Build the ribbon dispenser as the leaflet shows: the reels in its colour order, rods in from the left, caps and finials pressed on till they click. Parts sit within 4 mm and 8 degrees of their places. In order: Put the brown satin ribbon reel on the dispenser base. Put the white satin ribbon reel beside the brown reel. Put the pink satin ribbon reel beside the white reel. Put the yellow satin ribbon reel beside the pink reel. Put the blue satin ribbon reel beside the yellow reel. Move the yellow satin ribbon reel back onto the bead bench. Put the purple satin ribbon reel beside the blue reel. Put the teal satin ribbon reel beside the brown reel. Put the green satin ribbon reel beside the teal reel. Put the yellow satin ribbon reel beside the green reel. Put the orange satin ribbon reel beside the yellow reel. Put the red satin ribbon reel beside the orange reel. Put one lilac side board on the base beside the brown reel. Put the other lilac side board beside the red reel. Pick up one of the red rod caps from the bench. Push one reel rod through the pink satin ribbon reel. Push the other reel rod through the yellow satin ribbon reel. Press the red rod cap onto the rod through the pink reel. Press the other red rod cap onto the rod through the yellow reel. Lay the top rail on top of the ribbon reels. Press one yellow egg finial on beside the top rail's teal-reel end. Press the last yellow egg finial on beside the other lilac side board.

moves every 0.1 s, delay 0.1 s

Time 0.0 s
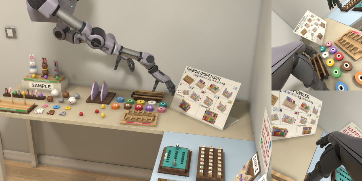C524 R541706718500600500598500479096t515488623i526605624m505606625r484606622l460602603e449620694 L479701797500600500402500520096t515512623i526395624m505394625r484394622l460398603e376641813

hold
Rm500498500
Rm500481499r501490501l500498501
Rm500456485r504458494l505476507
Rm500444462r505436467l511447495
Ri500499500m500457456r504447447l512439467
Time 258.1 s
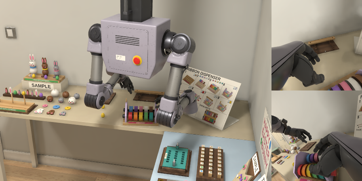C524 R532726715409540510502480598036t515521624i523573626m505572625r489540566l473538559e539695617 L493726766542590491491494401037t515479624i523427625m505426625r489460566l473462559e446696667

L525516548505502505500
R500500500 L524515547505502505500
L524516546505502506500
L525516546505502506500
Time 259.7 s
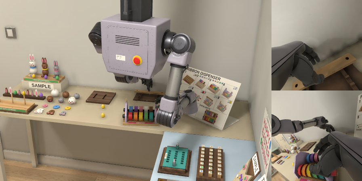C524 R532726715409540510502480598036t515521624i523573626m505572625r489540566l473538559e539695617 L524748827519598506480510403037t515479624i523427625m505426625r489460566l473462559e483684726

L499504500
L500510499
L500515499
L500516499
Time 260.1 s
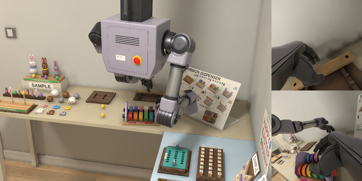C524 R532726715409540510502480598036t515521624i523573626m505572625r489540566l473538559e539695617 L524751826519598507480510403037t515479624i523427625m505426625r489460566l473462559e483683727

L500512500
hold
hold
hold
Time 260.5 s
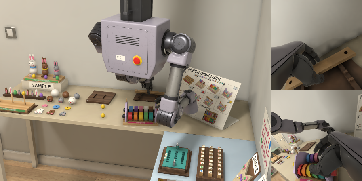C524 R532726715409540510502480598036t515521624i523573626m505572625r489540566l473538559e539695617 L524754826519598507480510403037t515479624i523427625m505426625r489460566l473462559e484682728

hold
Lt500496500i500502500m500503500
Lt500492500i499506500m500506500
Lt500489500i499509500m500509500
Lt500490500i499511500m500511500
Lt501496499i500502500m500502500
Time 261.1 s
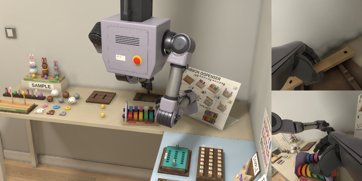C524 R532726715409540510502480598036t515521624i523573626m505572625r489540566l473538559e539695617 L524754826519598507480510403027t514474625i522431625m505431625r489460566l473462559e484682728

Lt502482494i500506497m500506496r500500498l500500498
Lt504469488i499512495m500511494r500500497
Lt504466486i499515495m500514493l500500497
L499494499i499518495m500517494r500500497
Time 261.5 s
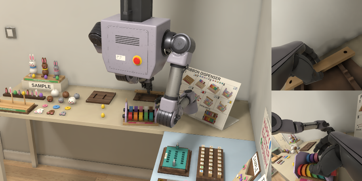C524 R532726715409540510502480598036t515521624i523573626m505572625r489540566l473538559e539695617 L524755826519598506480510403025t515472624i522432625m505432625r489460564l473462558e484682728

L497482497r500500497l500500498
L489473490500500501500m500517493l500500498
L477471478500499502500r500500497l500500498
L467472468500498503500
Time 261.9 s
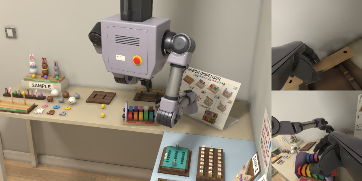C524 R533726715409540510502480598036t515521624i523573626m505572625r489540566l473538559e539695617 L522748825518598507480511403024t514471624i522432625m505432625r489460561l473462555e481686723

L463473464500498504500r500499497l500499498
L463473465500498504500
L464473467500498503500
L464474466500498504500r500499498l500499498
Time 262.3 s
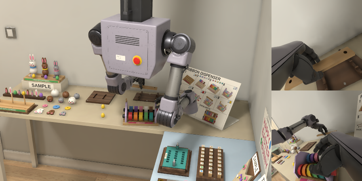C524 R532726715409540510502480598036t515521624i523573626m505572625r489540566l473538559e539695617 L508737811514599508483510402024t514471624i522432625m505432625r488459558l473461553e472695706

L463474465500498504500
L463474464500498504500
L463473465500498504500
L463475466500498504500
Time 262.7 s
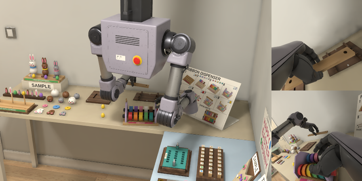C524 R533726715409540510502480598036t515521624i523573626m505572625r489540566l473538559e539695617 L493725796509599510485511402024t514471624i522432625m505432625r488458556l472461551e463698692

L463475466500497504500
L467478469500498504500
L475482475500498503500
L484489485
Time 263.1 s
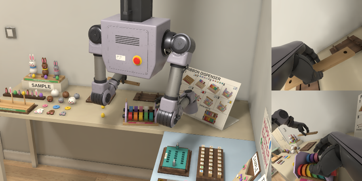C524 R532726715409540510502480598036t515521624i523573626m505572625r489540566l473538559e539695617 L478715782503599511488511401024t514471624i522432625m505432625r488458556l472461551e451699681

L492495493
hold
hold
hold
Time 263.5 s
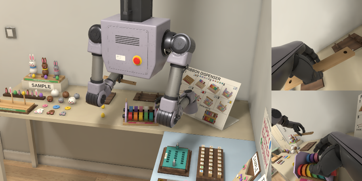C524 R532726715409540510502480598036t515521624i523573626m505572625r489540566l473538559e539695617 L474712778502599511489511401024t514471624i522432625m505432625r488458556l472461551e446698678

B499498500
B495490501
B490477502
B484464503
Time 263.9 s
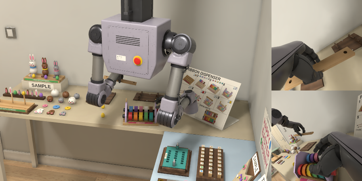C524 R533726714409540510502480598036t515521624i523573626m505572625r489540566l473538559e540695616 L474712777501599511489511401024t514471624i522432625m505432625r488458556l472461551e447698677

L503501497 B480454504
B476447504
B475443504
B474440504
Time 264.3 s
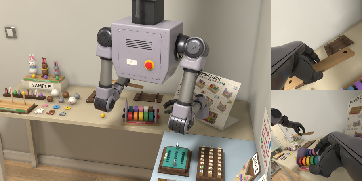C524 R547726697409540509501480598036t515521624i523573626m505572625r489540566l473538559e553695602 L487712760502599510490511401024t514471624i522432625m505432625r488458556l472461551e460698662

B475442505
B478450504
B482460503
B486470502
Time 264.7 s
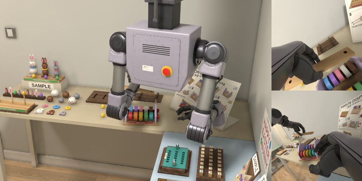C524 R563726678409540508500480598036t515521624i523573626m505572625r489540566l473538559e570695583 L503712740501599510491510401024t514471624i522432625m505432625r488458556l472461551e477698642

B492482502
hold
hold
hold
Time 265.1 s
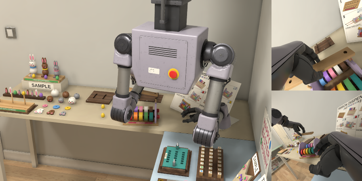C524 R568726673409540508499480598036t515521624i523573626m505572625r489540566l473538559e577695576 L507712735501599511492511401024t514471624i522432625m505432625r488458556l472461551e483698634

hold
hold
hold
hold
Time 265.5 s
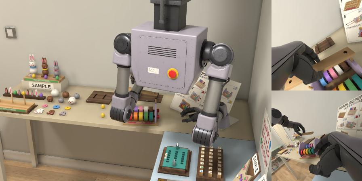C524 R567726674409540508499480598036t515521624i523573626m505572625r489540566l473538559e576695576 L507712735501599510491511401024t514471624i522432625m505432625r488458556l472461551e482698634

hold
L501503500500499496500
L501507499499499492500
L501512498498498488500
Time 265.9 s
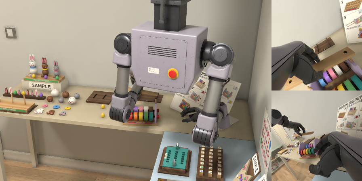C524 R567726674409540508499480598036t515521624i523573626m505572625r489540566l473538559e577695576 L507713735505599510493511401024t514471624i522432625m505432625r488458556l472461551e482698634

L502515499498498487500
L502518499499498489500
L501516499500499493500
L501511499
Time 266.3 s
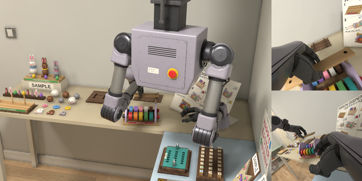C524 R567726674409540508499480598036t515521624i523573626m505572625r489540566l473538559e577695576 L508720734520598508497509400024t514471624i522432625m505432625r488458556l472461551e471696632

hold
hold
hold
L500501501
L501503502500499501500
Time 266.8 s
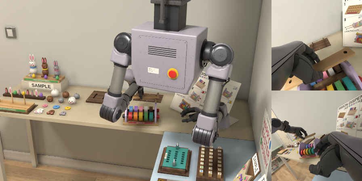C524 R567726674409540508499480598036t515521624i523573626m505572625r489540566l473538559e577695576 L509721734522597509497510401024t514471624i522432625m505432625r488458556l472461551e470696631

L501503502
L501503501
L499503500
L499504500
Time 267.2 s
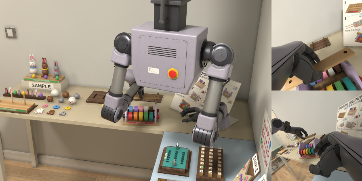C524 R567726674409540508499480598036t515521624i523573626m505572625r489540566l473538559e577695576 L509723735521597509498510400024t514471624i522432625m505432625r488458556l472461551e472696631

hold
L499502500
L499502500500500501500
L500503500
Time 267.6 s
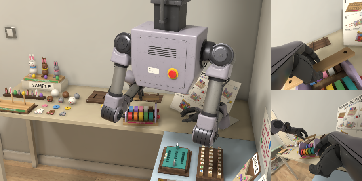C524 R567726674409540508499480598036t515521624i523573626m505572625r489540566l473538559e577695576 L508724735520597509498510400024t514471624i522432625m505432625r488458556l472461551e472696631

L501503500500500501500
L501503500500500501500
L500506500500500501500
L500509500
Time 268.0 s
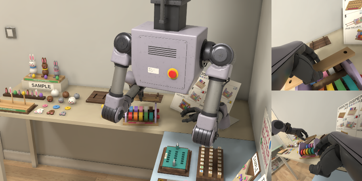C524 R567726674409540508499480598036t515521624i523573626m505572625r489540566l473538559e577695576 L508725735519598509497509400024t514471624i522432625m505432625r488458556l472461551e473696631

L500511500
L500510500
L500507500
hold
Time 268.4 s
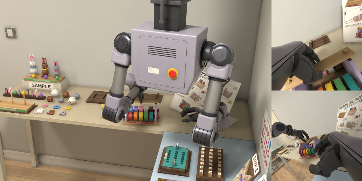C524 R567726674409540508499480598036t515521624i523573626m505572625r489540566l473538559e577695576 L508729735519598509497509400024t514471624i522432625m505432625r488458556l472461551e474696630

hold
Lt504475491i499513496m500512495r500499500l500499500
Lt501491498i500505499m500504499
Lt500501500i500499500m500499500r500501500l500501500
Lr500501500l500501500
Li500499500m500499500
Lt500500499i500499500
Lt500502500i500497500m500497500
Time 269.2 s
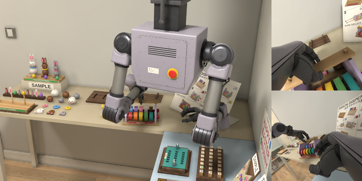C524 R567726674409540508499480598036t515521624i523573626m505572625r489540566l473538559e577695576 L508730735519598509497509400028t514474624i523430625m505430625r488458556l472461551e474696630

Lt500507500i500495500m500495500r500501503l500501502
Lt501507500i500496500m500495500r500501505l500501504
Lt501504500i500499500m500498500r500501508l500501506
Lt501500500i500502500m500501500r500501506l500501505
Li500502500m500502500r500500505l500501504
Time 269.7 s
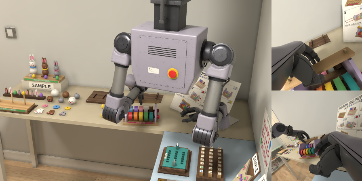C524 R567726674409540508499480598036t515521624i523573626m505572625r489540566l473538559e577695576 L508730735519598509497509400039t515480624i523426625m505425625r489459561l473462555e474696630

L500498500t500499500r500500503
L499487500l500500502
L495477500
L479476503499500502500
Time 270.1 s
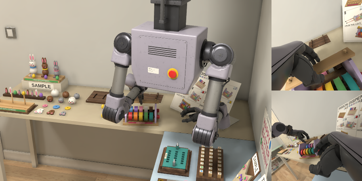C524 R567726673409540508499480598036t515521624i523573626m505572625r489540566l473538559e577695576 L508728735519598509497509400036t515479624i523428625m505427625r489460566l473463559e473696630

L461482505498500504500
L449489507497500505500
L447496507497500505500
L450508506498500504500
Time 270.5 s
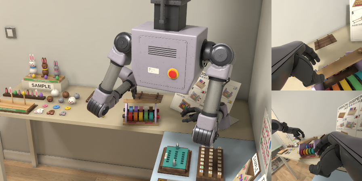C524 R567726674409540507499480598036t515521624i523573626m505572625r489540566l473538559e577695576 L495720736514599507497507400036t515479624i523428625m505427625r489460566l473463560e450688637

L452518505498500504500
L454527505498500504500
L457531506499500504500
L458534505499499504500
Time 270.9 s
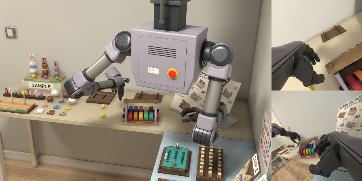C524 R567726674409540508499480598036t515521624i523573626m505572625r489540566l473538559e577695576 L472728739508600503497503400036t515479624i523428625m505427625r489460566l473463560e423666645

L458534504498499504500
L458534505498500504500
L460533505499500504500
L472527504
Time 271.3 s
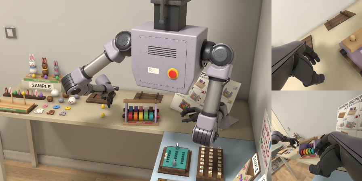C524 R567726673409540508499480598036t515521624i523573626m505572625r489540566l473538559e577695576 L456741741503600500497501400036t515479624i523428625m505427625r489460566l473463560e423665645

L483522502499500502500
L492513501
hold
hold
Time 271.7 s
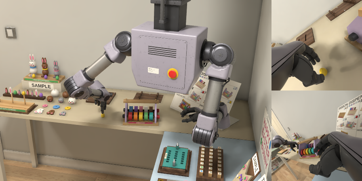C524 R567726673409540508499480598036t515521624i523573626m505572625r489540566l473538559e577695576 L448750742500600499497499400036t515479624i523428625m505427625r489460566l473463560e426669646

hold
L501507499
L501515500501500500500
L500518500
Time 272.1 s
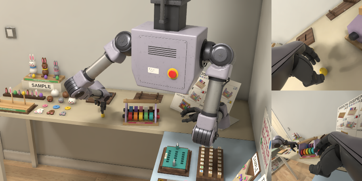C524 R567726674409540508499480598036t515521624i523573626m505572625r489540566l473538559e577695576 L448751742500600499497499400036t515479624i523428625m505427625r489460566l473463560e427670645

L500515500
L500508500
L500503500
hold
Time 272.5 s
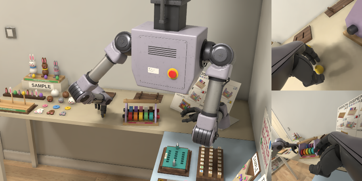C524 R567726674409540508499480598036t515521624i523573626m505572625r489540566l473538559e577695576 L448757742500600500497500400036t515479624i523428625m505427625r489460566l473463560e431675644

L500500500500499500500
hold
hold
Lt500499500i500502500m500502500
Lt500496500i499505500m500505500
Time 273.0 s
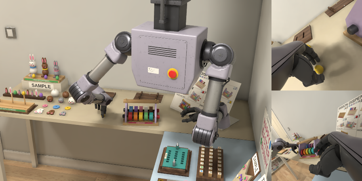C524 R567726674409540508499480598036t515521624i523573626m505572625r489540566l473538559e577695576 L448757742500600500498500400036t515479624i523428625m505427625r489460566l473463560e432675644

Li499505500m500505500
Lt500496500i499506500m500505500
Lt500496500i499506500m500505500
Lt500496500i499506500m500505500
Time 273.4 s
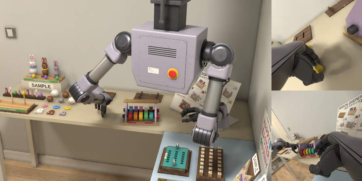C524 R567726674409540508499480598036t515521624i523573626m505572625r489540566l473538559e577695576 L448757742500600500498500400026t515475624i522434626m505433625r489460566l473463560e432675644

Lt500496500i499506500m500505500
Lt500496500i499506500m500505500
Lt500501500i499506500m500505500
Lt500494498i500504498m500503498
